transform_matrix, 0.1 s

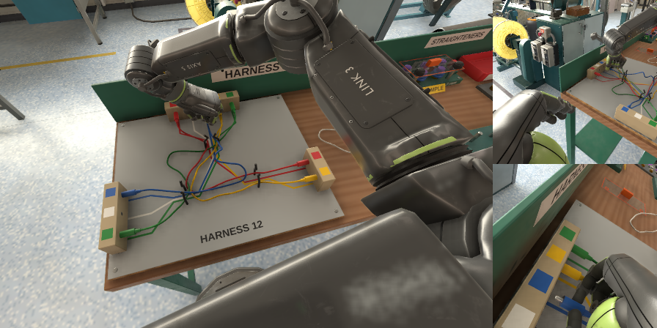R 543 -94 34, 15 4 -99, -16 -99 -6, 0, tips 17 36 105, 19 57 108, 7 45 62, -10 42 56, -22 41 51. L 395 457 257, -34 -51 -79, -77 64 -8, 96, tips 15 12 123, 21 -106 124, 4 -106 125, -13 -107 122, -28 -104 102. Base. Head -23 57. Camera 88 -24 487, 51 -22 -84, -39 -92 0
right matrix: 0.977 -0.157 0.145 0.543 -0.164 -0.986 0.041 -0.094 0.137 -0.064 -0.989 0.034; gripper: 0.000; thumb: 0.017 0.036 0.105; index: 0.019 0.057 0.108; middle: 0.007 0.045 0.062; ring: -0.010 0.042 0.056; little: -0.022 0.041 0.051
left matrix: -0.546 -0.767 -0.337 0.395 -0.582 0.637 -0.506 0.457 0.603 -0.080 -0.794 0.257; gripper: 0.096; thumb: 0.015 0.012 0.123; index: 0.021 -0.106 0.124; middle: 0.004 -0.106 0.125; ring: -0.013 -0.107 0.122; little: -0.028 -0.104 0.102
base: 0.000 0.000 0.000
head: -0.398 0.989

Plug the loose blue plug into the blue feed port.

right matrix: 0.977 -0.180 0.111 0.551 -0.186 -0.982 0.042 -0.096 0.101 -0.061 -0.993 0.032; thumb: 0.020 0.057 0.092; index: 0.024 0.035 0.091; middle: 0.007 0.044 0.063; ring: -0.010 0.042 0.057; little: -0.021 0.040 0.052
left matrix: -0.546 -0.767 -0.337 0.395 -0.582 0.637 -0.505 0.457 0.602 -0.080 -0.794 0.257
head: -0.397 0.988
